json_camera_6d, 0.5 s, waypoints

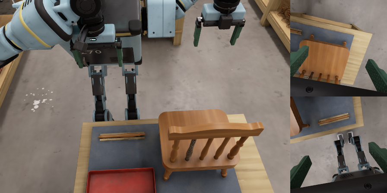R -136 -104 686, 1 61 79, -100 4 -2, 110. L 226 -180 730, 1 61 79, 100 -4 2, 110. Base. Camera 921, -1 -61 -79
{"right": {"position": [-0.136, -0.104, 0.686], "rotation": [0.042, 0.792, -0.610, -0.999, 0.041, -0.016], "gripper": 0.110}, "left": {"position": [0.226, -0.180, 0.730], "rotation": [-0.041, -0.792, 0.609, 0.999, -0.040, 0.016], "gripper": 0.110}, "base": [0.000, 0.000, 0.000]}

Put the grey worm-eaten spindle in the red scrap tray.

{"right": {"position": [-0.137, -0.104, 0.686], "rotation": [0.042, 0.792, -0.610, -0.999, 0.040, -0.016], "gripper": 0.110}, "left": {"position": [0.225, -0.180, 0.730], "rotation": [-0.041, -0.792, 0.609, 0.999, -0.040, 0.016], "gripper": 0.110}, "base": [-0.002, 0.076, 0.052]}
